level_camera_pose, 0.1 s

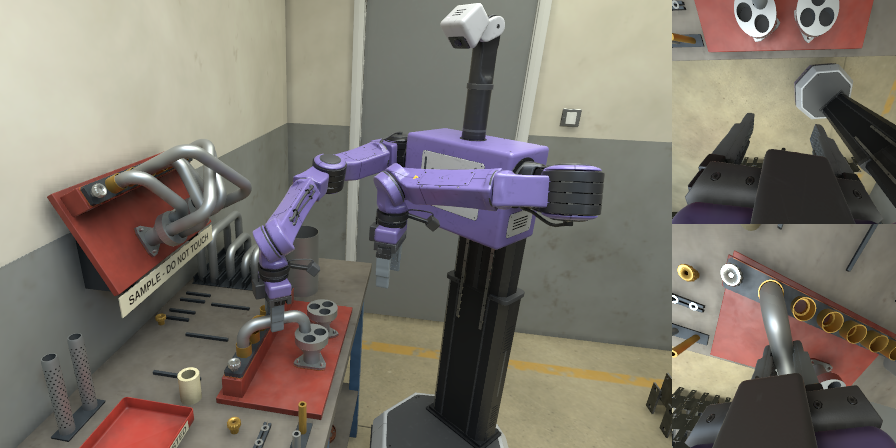R -129 582 876, -3 100 7, -41 -7 91, 27. L 130 472 913, 0 100 0, 38 0 92, 81. Base. Camera 1523, 1 36 93, 100 -2 0
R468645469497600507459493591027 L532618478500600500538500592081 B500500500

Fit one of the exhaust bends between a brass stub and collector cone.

R468646469497600507459493591041
